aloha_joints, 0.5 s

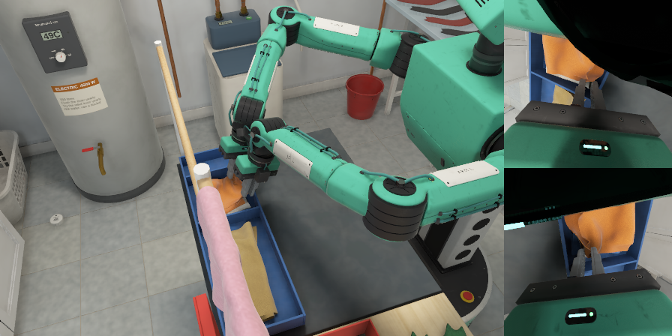R joints 102 34 -106 95 85 -66 -37, 681 -139 63, 31 9 -95, 94 15 32, 13. L joints 100 9 -102 83 83 -76 -6, 663 -49 75, 31 0 -95, -94 -14 -31, 12. Torso joints 503. Base. Camera 828 675 923, -17 -68 -71, -96 29 -5
[1.748, 0.162, -1.780, 1.455, 1.453, -1.321, -0.111, 0.11, 1.774, 0.597, -1.855, 1.659, 1.484, -1.152, -0.639, 0.12, 0.503, 0.000, 0.000, 0.000]

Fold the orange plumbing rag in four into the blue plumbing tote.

[1.770, 0.179, -1.738, 1.468, 1.505, -1.354, -0.186, 0.13, 1.813, 0.601, -1.833, 1.681, 1.531, -1.228, -0.582, 0.10, 0.503, 0.000, 0.000, 0.000]
